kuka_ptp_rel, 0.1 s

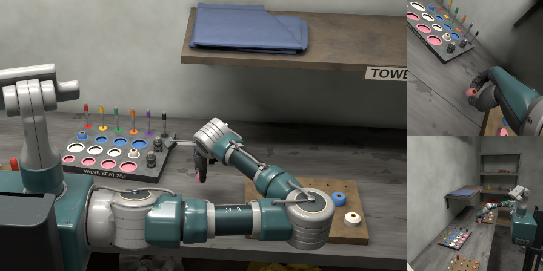R joints 71 88 -69 129 67 -61 39, 453 -281 89, 3 0 -100, 99 14 3, 18, tips 15 29 124, 24 63 125, 6 62 125, -10 43 56, -22 42 51. Torso joints 593. Base. Camera -797 -336 1058, 83 3 -56, 5 -100 2

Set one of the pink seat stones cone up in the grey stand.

PTP_REL {A1 1.14, A2 -4.28, A3 -0.91, A4 -0.11, A5 -1.91, A6 -2.06, A7 2.65}
GRIP(3.8)
